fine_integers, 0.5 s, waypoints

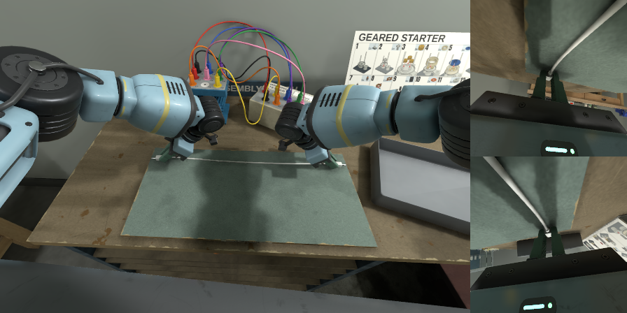R 561 -247 876, 0 -72 -70, 100 0 0, 11. L 539 256 876, -12 70 -71, -99 -16 0, 11. Base. Camera 170 7 1348, 63 6 -77, 9 -100 0
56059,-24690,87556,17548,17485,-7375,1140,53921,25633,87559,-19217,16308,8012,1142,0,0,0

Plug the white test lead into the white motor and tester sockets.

56596,-23928,90351,18873,17831,-6107,40,54431,24686,90288,-20499,16442,6572,39,-11,-16,0
